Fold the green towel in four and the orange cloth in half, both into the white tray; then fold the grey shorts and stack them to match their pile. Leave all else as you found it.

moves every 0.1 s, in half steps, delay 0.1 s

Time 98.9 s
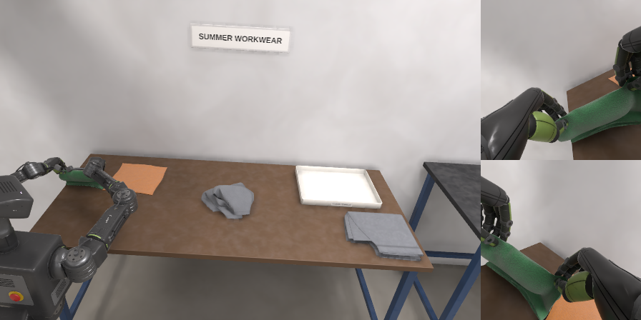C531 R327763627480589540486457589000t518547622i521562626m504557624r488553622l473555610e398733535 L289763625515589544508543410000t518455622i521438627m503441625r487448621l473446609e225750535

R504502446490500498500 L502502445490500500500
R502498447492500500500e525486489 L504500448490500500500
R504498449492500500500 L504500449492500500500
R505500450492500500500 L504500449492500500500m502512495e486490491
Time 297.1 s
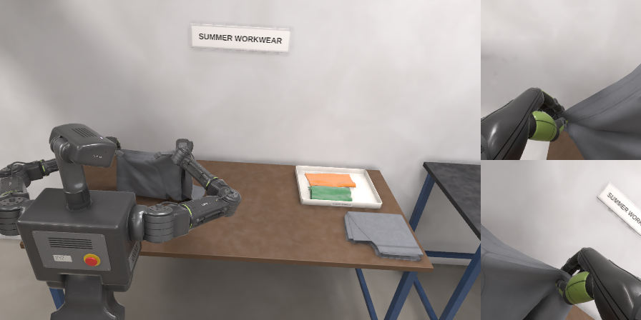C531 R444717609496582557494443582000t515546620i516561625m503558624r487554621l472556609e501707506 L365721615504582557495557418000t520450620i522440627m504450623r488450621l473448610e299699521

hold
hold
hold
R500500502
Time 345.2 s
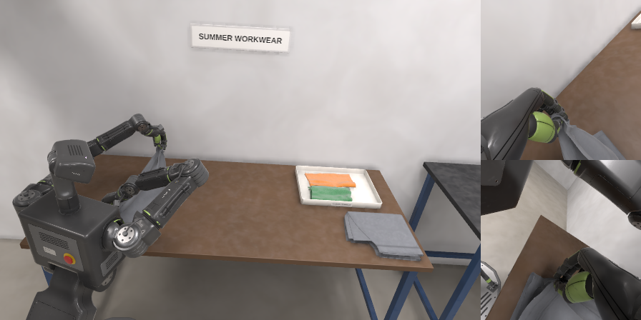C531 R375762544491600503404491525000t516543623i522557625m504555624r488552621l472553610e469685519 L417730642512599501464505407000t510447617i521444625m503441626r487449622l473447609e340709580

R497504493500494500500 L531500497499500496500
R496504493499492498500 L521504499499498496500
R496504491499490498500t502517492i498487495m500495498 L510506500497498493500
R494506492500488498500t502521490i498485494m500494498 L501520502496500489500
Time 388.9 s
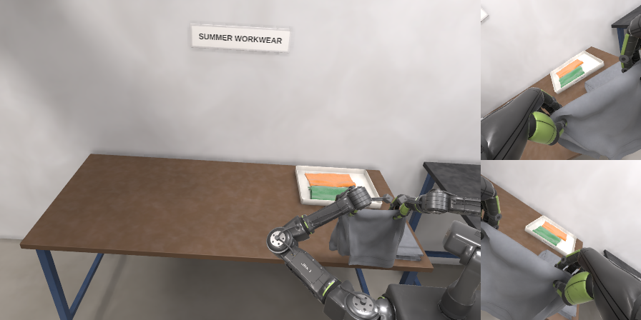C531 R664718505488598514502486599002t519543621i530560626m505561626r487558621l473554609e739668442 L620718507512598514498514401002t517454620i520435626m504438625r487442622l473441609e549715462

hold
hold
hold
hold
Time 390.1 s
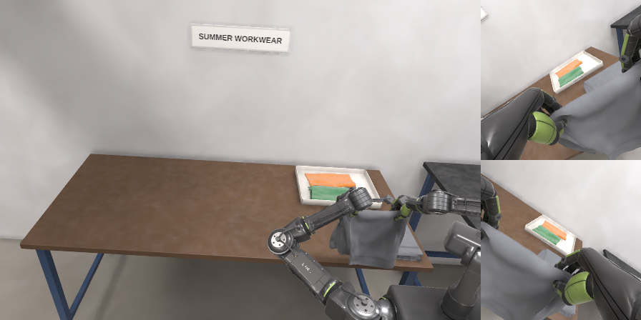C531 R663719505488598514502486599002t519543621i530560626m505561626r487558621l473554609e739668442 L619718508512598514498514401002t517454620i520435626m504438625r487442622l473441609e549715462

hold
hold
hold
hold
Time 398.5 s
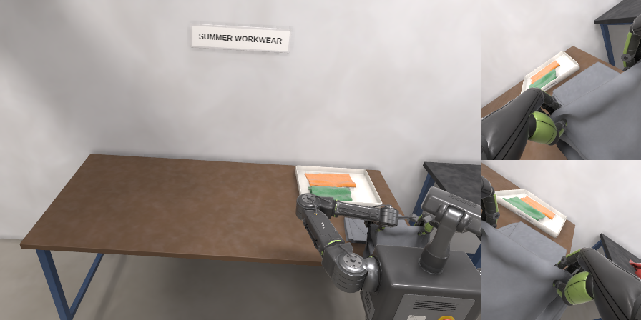C531 R706755527489598514506487599002t519543621i530560626m505561626r487557621l473554609e778695460 L662754531513598513494514401002t517454620i520435626m504438625r487442622l473441609e579715515

hold
hold
hold
hold
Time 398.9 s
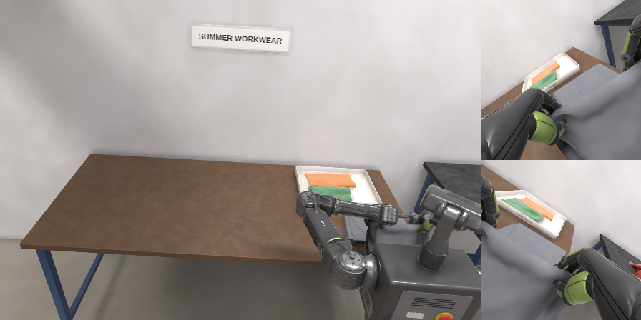C531 R706754526489598515506486599002t519543621i530560626m505561626r487557621l473554609e778695461 L662753530513598514494515401002t517454620i520435626m504438625r487442622l473441609e579715515

hold
hold
hold
hold
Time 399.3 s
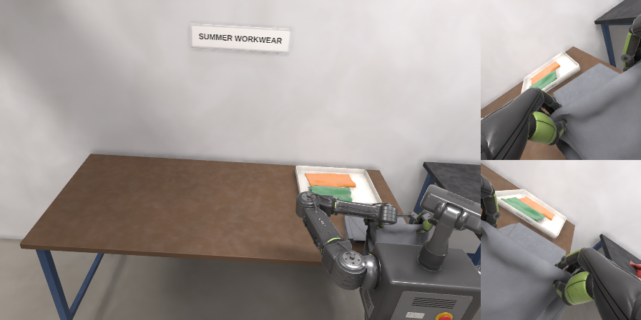C531 R706754527489598514506487599002t519543621i530560626m505561626r487557621l473554609e778695461 L662754532513598513494514401002t517454620i520435626m504438625r487442622l473441609e579715515

R499496498
L498498500
hold
hold
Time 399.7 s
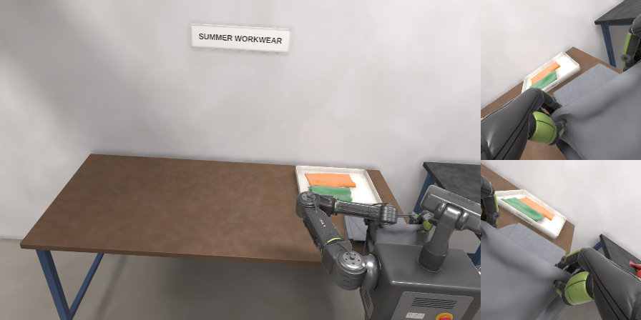C531 R706754527489598514506486599002t519543621i530560626m505561626r487557621l473554609e778695461 L662754532513598513494514401002t517454620i520435626m504438625r487442622l473441609e579715515

hold
hold
hold
hold
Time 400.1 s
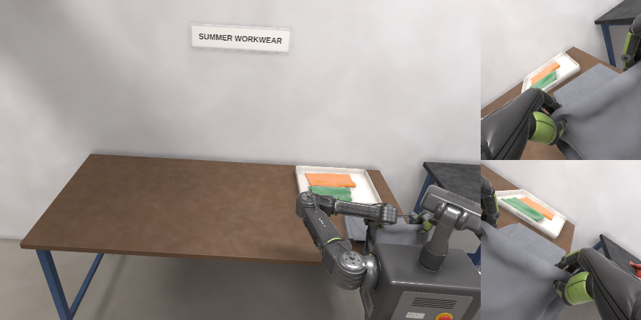C531 R706754527489598514506486599002t519543621i530560626m505561626r487557621l473554609e778695461 L662754532513598513494514401002t517454620i520435626m504438625r487442622l473441609e579715515

R498494508498500500500 L498494508498500500500
R498492516 L498492516
R497490524498500500500 L497492524498500500500
R496492528496500501500 L496492526496500501500
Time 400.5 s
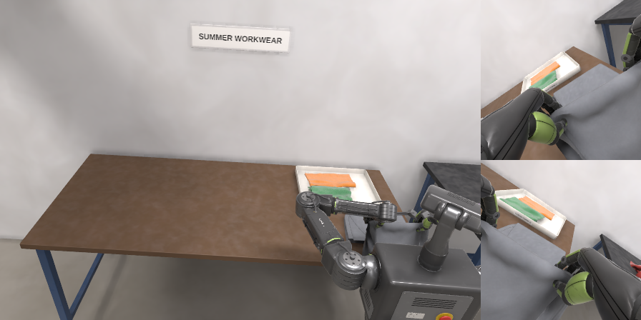C531 R706754530489599513506488599002t519543621i530560626m505561626r487557621l473554609e776694463 L662753535513598512494513401002t517454620i520435626m504438625r487442622l473441609e578715515

R497492532496498501500 L497492530
R498492534 L498492534496498499500
R500494537496500501500 L498494536494498499500
R500496537494500501500 L497496538494500499500
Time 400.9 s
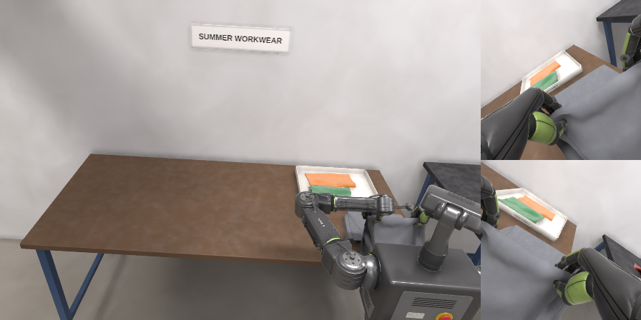C531 R706753538488599509506491599002t519543621i530560626m505561626r487557621l473554609e774693467 L662752542513599508495509401002t517454620i520435626m504438625r487442622l473441609e578715515

R499498539494500501500e480486524 L499500539494500501500
R499500541494500501500 L501502541494500501500
R500506543494500501500r501496499 L501506541492500500500e506500501
R502512544492500500500e492498519 L501512541492500500500e508502502
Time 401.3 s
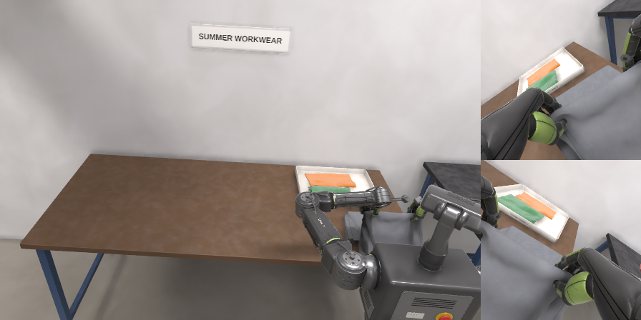C531 R707754547488599504506497600002t519543621i530560626m505561626r487557621l473554609e770690473 L662754551512599502494503400002t517454620i520435626m504438625r487442622l473441609e579715515

R502516544492500500500 L502516544492500500500e511508505
R501518541492500500500 L503520542492500500500e515512506
R499518541492500500500 L501520541492500498500e515508506
R502522537492500500500 L500522537492500500500
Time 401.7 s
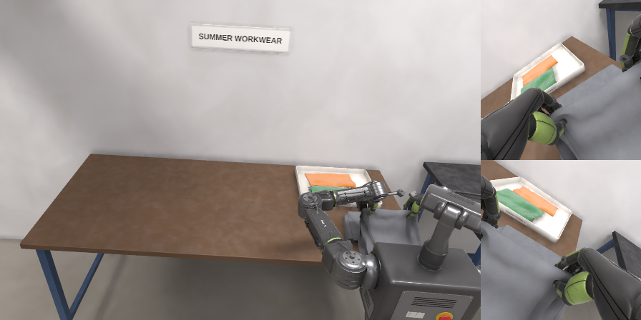C531 R707758556488599496505504600002t518543622i530559626m505561626r488557621l473554609e765691479 L663759560512599495494496400002t517454620i520435626m504438625r487442622l473441609e582717516

R500518535492500500500t502532482 L500518535492498500500
R501518533492500500500m500486494 L502518533490498500500
R501520531490500500500r500496498 L501520531490500500500m501512495l500501500
R500520529489500502500i490477490m500485493 L500520529490500500500
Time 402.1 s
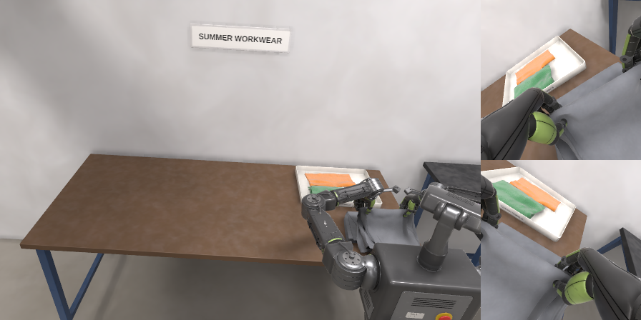C531 R708763563487599489505512599002t518543622i530559626m504561626r487557621l473554609e760694486 L663763568511599487495488401003t517454620i520435626m504438625r487442622l472442609e586719517

R498518524489500502500l500499500 L500520525492500500500t503473484
R499518520492500500500t503532481 L499518522492500500500
R500516516492500498500i498473489 L500516516492500500500
R501512515494500501500 L499514514494500501500
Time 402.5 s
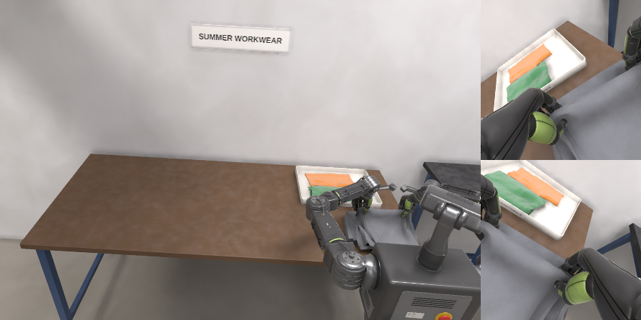C531 R708768568487597482505519598002t515543622i520562626m503560626r487556620l473554609e756698491 L664768573511597480494481402003t517454620i520436626m505438625r487442622l472442609e591721517

R500506508
Rt505533481
Ri501473488 Lm500513495
hold
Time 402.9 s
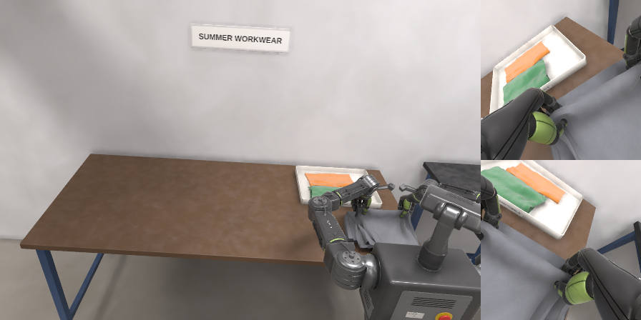C531 R708769569486597480505520598002t515543622i519561626m503559626r487556620l473554609e755699492 L664769574511597479494480402003t517454620i520436626m504438626r487442622l472442609e592722517

Li500525490
L498498500r501502500
Lt504472484
hold
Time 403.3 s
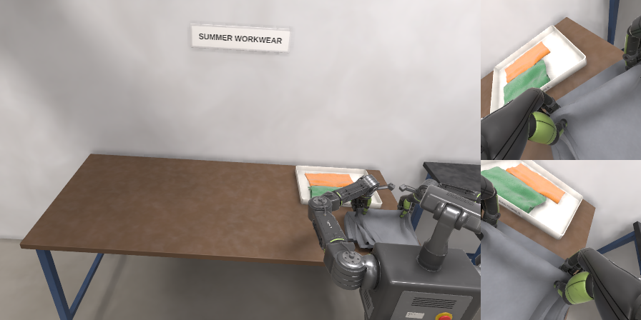C531 R708769569486597481505520598002t516543622i520561627m503559626r487556620l473554609e755699492 L664769574511597479494480402002t516454621i516436625m504439626r488443622l472442609e592722517

hold
R498500501498500500500 L498502501498500500500i503525490m501512494r500502499
R498506508496500499500 L498506510496500499500
R499512514492500498500 L498510516494498501500
R502514519492502500500 L500514518492498500500
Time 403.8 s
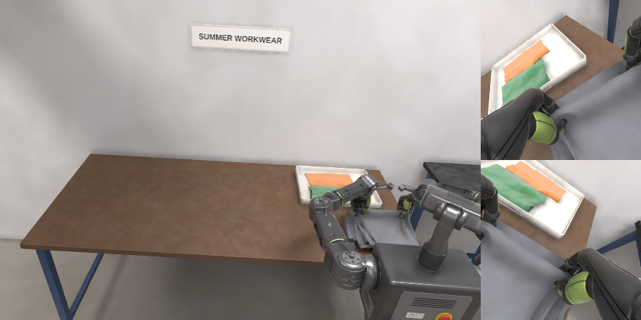C531 R708770571487597478505523597002t516543622i520561627m503559626r487556620l473554609e753700494 L664771576510597476495477403001t517454621i515437625m504439625r488444622l472442609e595722518

R501516521492502500500 L501516521492500500500
R501514521492500500500 L501516521492500500500
R498512516494500501500e473514520 L498514516494500501500
R499510512496500501500e478510515 L499510514496500499500
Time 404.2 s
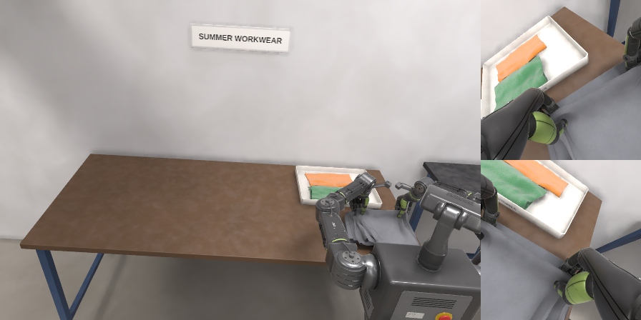C531 R708774576486595472505529595003t516543622i520561627m503559626r487556620l473554609e747704498 L664775580510595470495470405001t517454621i515437625m504439625r488444622l472442609e601723517

R498506508 L498506508
hold
hold
hold
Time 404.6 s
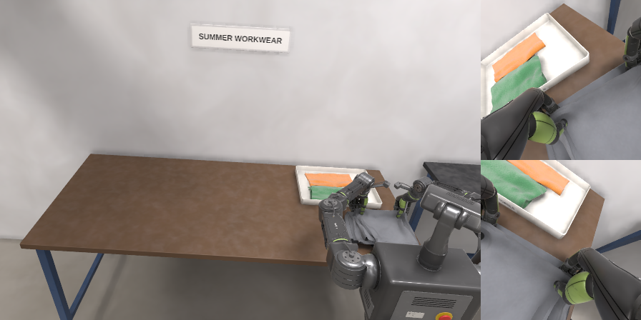C531 R708775577486595471505530595003t516543622i520561627m503559626r487556620l473554609e746705499 L664776581510595469494470405002t517454621i516437625m504439625r488444622l472442609e603724517

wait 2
R498498501 L498496501
R499498506502500499500 L499496506504500501500
R499498506504500499500 L499498506506500499500
R499498504506500499500t504531483i499475489m502487494r501498500 L499498506
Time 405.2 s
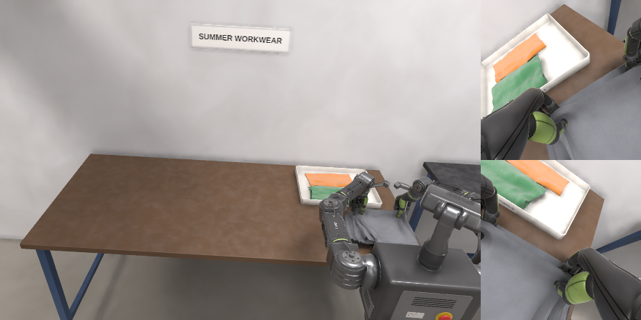C531 R708775578486595472505529595003t516543622i520561627m503559626r487556620l473554609e745705500 L664776582510595471494471404002t517454621i516437625m504439625r488444622l472442609e603724517

R500496502t503524489i499479492m502489496r501499500 L497498503504498499500
Rt502520491i499482493m501490496 Lt503475486i504523492m501511495
R498498500502500500500t500514495i498485495m500492497r500499500l500501500 Lt502479489i504520493m500509496
R498498500t499502499i500493497m500497498r500502500l500506500 Lt501481491i503519494r500501500
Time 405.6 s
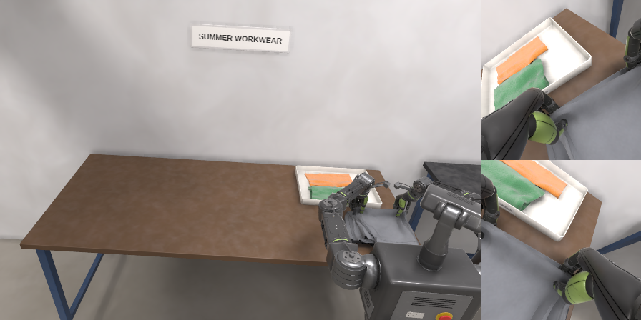C531 R709775578486596474505527596003t516542623i521561627m504560626r488557621l473554609e746705499 L664776583511596473495474404002t518455621i517436626m504439625r488444622l472442609e603724517

R498498500502500499500t499493502i499499499m500500499r500504500 L499498498502500500500t500488495i502515495m500507497r500499500l500499500
R498496500504500499500t499490501i500502499m500503499r500506500l500506500 L498498500t498503501i502507498m500502499r500496500l500495500
R498496500t499490501i500503499m500503499l500507500 L498496500504500499500t497513503i502502499m500499500r500493500l500493500
R500496500t499491500i500504499m501504499r500504500l500507500 L500496502t496516503i502498500m500496500r500492500l500492500
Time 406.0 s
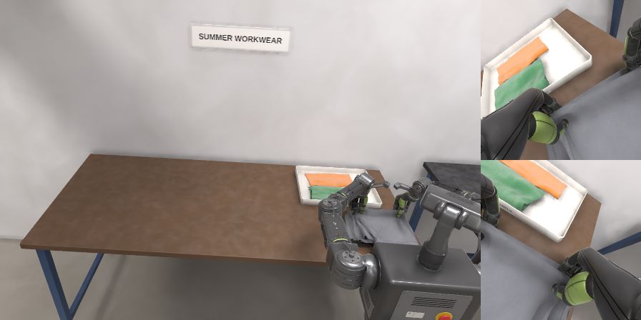C531 R709775579487596476505525597013t516533624i521562626m504562625r488562621l473560609e746705499 L664776583510596474495475403005t518458622i520437626m504439625r487441622l472440609e602724517

R498496501504500499500t499492500i500504500m500504500r500504500l500507500 Lt497515502i501496500m500494500r500494500l500494500
R497496503i500505500m500505500r500506500l500507500 L500496502504500501500t498511501i501495500r500495500l500495500
R499496504504500501500t500498500m500504500 L499496504504500499500t500505500i500496500m500496500r500496500l500495500
R497496503504500501500t500497500i500505500m500505500r500506500l500506500 L497496505504500499500t500503500i500496500m500496500r500495500l500495500
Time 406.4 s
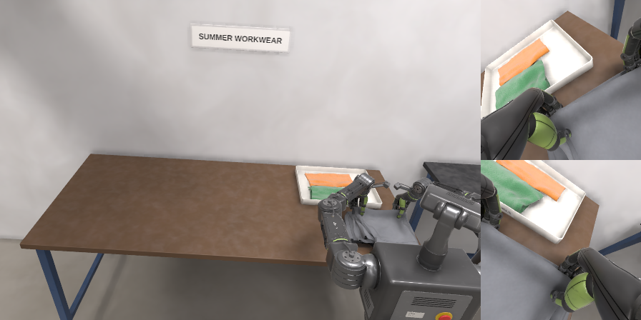C531 R709775580487597478505523597028t515525624i521567625m504567625r488567621l473569609e746705499 L665776584510597477495477403027t514475625i521433625m504433625r487433622l472432609e602724517

R499496504504500499500 L497496505504500499500i500496500m500496500r500495500l500495500
R499496506504500499500 L499496504504500499500t500502500r500497500l500497500
Rm500501500 L500496502
L498496500502500500500
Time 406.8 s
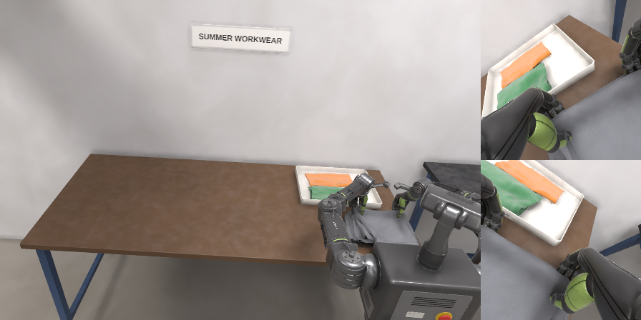C531 R709775582487597481505520598034t515522624i521571625m504571625r488572621l472574609e746705499 L664775586511597479495480402033t515477625i521429626m504429625r487428622l472426609e602724517

hold
hold
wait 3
R497498495
hold
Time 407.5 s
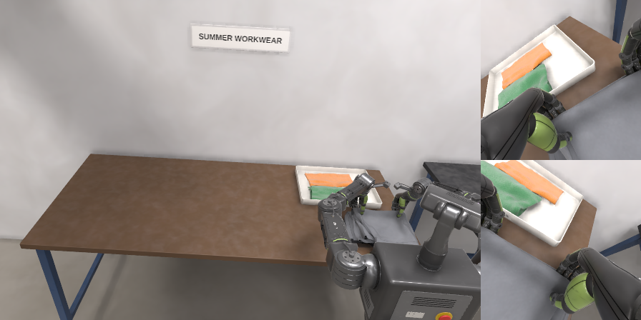C531 R709775582487597481505520598034t515522624i521571625m504571625r488572621l472574609e746705499 L664775586511597480495480402034t515478625i521429626m504429625r487428622l472426609e602724517

hold
hold
R500496502502500499500m500501500 L498498500m500499500r500499500l500499500
R499496504t500499500i500501500r500501500l500501500 L497496503502500499500t500501500i500499500m500498500
R497494503504500501500m500501500 L499494504504500499500r500499500l500499500
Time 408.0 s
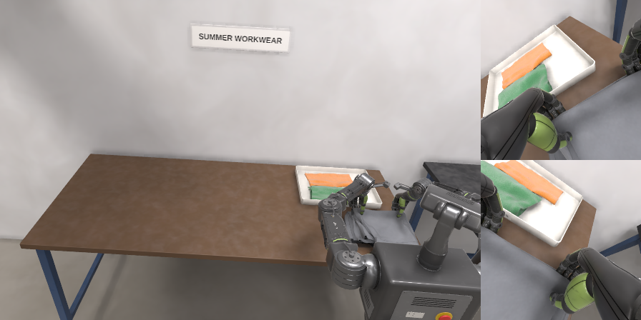C531 R709775582487597482505519598035t515522624i521572625m504572625r488572621l472574609e746705499 L664775587511597480495481402035t515478625i522428626m504428625r487428622l472426609e603724517

R497494503504500501500t500498500i500502500m500502500r500502500l500502500 L499494504504500499500t500502500i499498500m500498500r500498500l500498500
R499490506504500499500 L499492504506500499500
R499488506506500499500t501497500i500503500m500503500r500502500l500503500 L499488506506500499500t501503500i500497500m500498500r500497500l500497500
R499486504508500500500i500502500m500502500l500502500 L497486505506500499500i500498500l500498500
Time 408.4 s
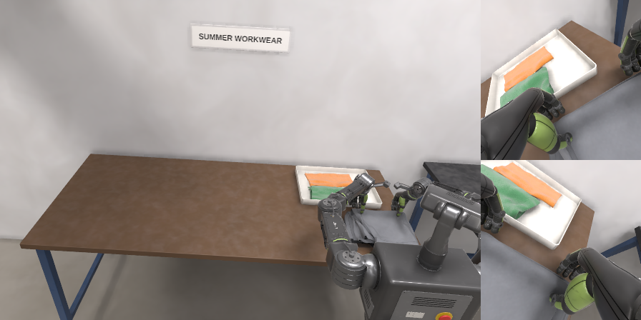C531 R709774584487598485505516599039t515520624i521574625m504574625r488575621l472577609e746705499 L665774588511598484495485401039t515480625i521426626m504426626r487425622l472423609e602723517

R499484504508500500500t500496500i500504500m500503500r500504500l500504500 L497482503506500499500t500504500i500496500m500496500r500497500l500496500
R499476504509500498500t500497500r500503500 L498476501508500500500
R500468502511500498500t500495500i500504500m500504500r500505500l500504500 L498470501510500500500t500505500i500496500m500495500r500496500l500496500e490484500
R498460500511500498500i500503500 L498462500513500499500e489480504
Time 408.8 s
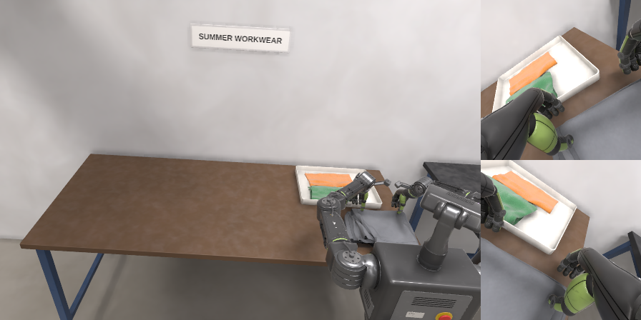C531 R709769585488599492505509599047t515516624i521578625m504578625r488578621l472581609e748702498 L665769590511599490494491401047t515484625i521422626m503422626r487422622l472419609e600721518

R499454498513500499500t500495500i500505500m500505500r500505500l500505500e507474489 L499454498513500499500t500505500i500496500m501496500r500495500l500496500e486478499
R498448491513500499500t500496500i500505500m500505500r500504500 L498448491513500499500t500505500i500495500m501496500r500495500l500496500
R497438487512500501500t500495500i500505500m500505500r500505500l500504500 L497438487513500499500i500495500m500496500r500495500l500496500
R497434479510500500500t500494500i500505500m500506500r500505500l501503500 L495434478510500500500t500506500i500494500m500494500r500494500l501497500
